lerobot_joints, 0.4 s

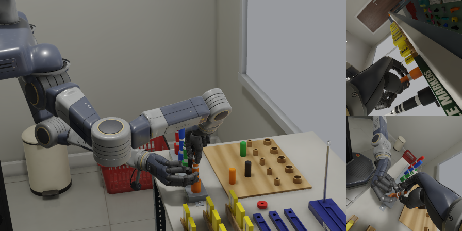R joints 72 80 -85 76 115 -87 -82, 449 -350 126, 0 -1 -100, 9 100 -1, 8, tips 15 36 124, 24 59 125, 6 59 125, -10 40 61, -21 40 55. L joints -66 29 9 56 26 3 -119, 443 -346 71, 94 -35 -5, 35 94 0, 12, tips 15 -33 124, 24 -60 125, 6 -60 125, -10 -43 55, -22 -42 51. Torso joints 600. Base. Camera -191 -1640 905, 37 83 -41, 91 -42 -4
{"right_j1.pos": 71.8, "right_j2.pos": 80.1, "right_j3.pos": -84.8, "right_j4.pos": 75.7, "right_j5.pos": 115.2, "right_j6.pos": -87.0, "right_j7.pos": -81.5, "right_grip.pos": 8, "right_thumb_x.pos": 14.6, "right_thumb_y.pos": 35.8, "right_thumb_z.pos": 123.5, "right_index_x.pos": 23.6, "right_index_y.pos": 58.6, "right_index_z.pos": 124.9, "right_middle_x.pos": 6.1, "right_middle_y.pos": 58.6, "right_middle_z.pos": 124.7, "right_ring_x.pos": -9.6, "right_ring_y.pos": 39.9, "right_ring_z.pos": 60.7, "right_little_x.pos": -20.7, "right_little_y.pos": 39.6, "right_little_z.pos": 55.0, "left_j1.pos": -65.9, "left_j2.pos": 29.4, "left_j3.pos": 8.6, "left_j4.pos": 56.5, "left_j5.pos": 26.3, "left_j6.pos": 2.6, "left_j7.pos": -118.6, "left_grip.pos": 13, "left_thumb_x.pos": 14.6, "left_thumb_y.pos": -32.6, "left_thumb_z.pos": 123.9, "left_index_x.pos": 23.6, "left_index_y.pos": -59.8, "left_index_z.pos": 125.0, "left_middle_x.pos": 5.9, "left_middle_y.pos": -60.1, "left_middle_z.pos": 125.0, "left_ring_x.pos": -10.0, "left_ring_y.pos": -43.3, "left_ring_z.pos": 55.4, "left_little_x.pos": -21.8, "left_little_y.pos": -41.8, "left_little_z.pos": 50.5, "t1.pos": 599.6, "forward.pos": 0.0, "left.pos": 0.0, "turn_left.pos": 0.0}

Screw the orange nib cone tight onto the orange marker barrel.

{"right_j1.pos": 87.2, "right_j2.pos": 82.3, "right_j3.pos": -91.0, "right_j4.pos": 99.0, "right_j5.pos": 100.2, "right_j6.pos": -57.3, "right_j7.pos": -31.4, "right_grip.pos": 0, "right_thumb_x.pos": 16.5, "right_thumb_y.pos": 46.1, "right_thumb_z.pos": 120.4, "right_index_x.pos": 22.8, "right_index_y.pos": 52.5, "right_index_z.pos": 123.0, "right_middle_x.pos": 5.7, "right_middle_y.pos": 53.0, "right_middle_z.pos": 122.0, "right_ring_x.pos": -9.6, "right_ring_y.pos": 40.9, "right_ring_z.pos": 56.8, "right_little_x.pos": -21.1, "right_little_y.pos": 40.8, "right_little_z.pos": 52.3, "left_j1.pos": -66.0, "left_j2.pos": 29.4, "left_j3.pos": 8.9, "left_j4.pos": 56.7, "left_j5.pos": 26.3, "left_j6.pos": 2.3, "left_j7.pos": -118.7, "left_grip.pos": 0, "left_thumb_x.pos": 16.3, "left_thumb_y.pos": -50.5, "left_thumb_z.pos": 117.9, "left_index_x.pos": 21.7, "left_index_y.pos": -50.7, "left_index_z.pos": 122.3, "left_middle_x.pos": 5.8, "left_middle_y.pos": -51.6, "left_middle_z.pos": 121.0, "left_ring_x.pos": -10.2, "left_ring_y.pos": -43.6, "left_ring_z.pos": 55.2, "left_little_x.pos": -21.4, "left_little_y.pos": -41.7, "left_little_z.pos": 50.5, "t1.pos": 598.2, "forward.pos": 0.1, "left.pos": 0.0, "turn_left.pos": 0.0}
